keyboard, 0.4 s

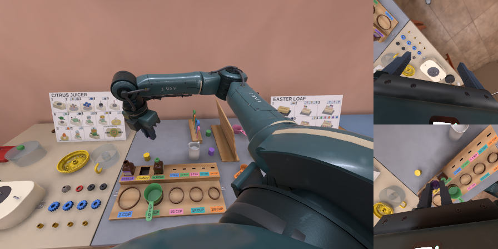R -139 324 351, 10 98 17, 89 -1 -46, 18. L -505 165 3, 1 100 -1, -77 0 -64, 110. Base. Head -40 38. Camera 566, 0 61 79, 100 0 0

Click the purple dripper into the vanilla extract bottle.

R> a92 f47 s28 x18
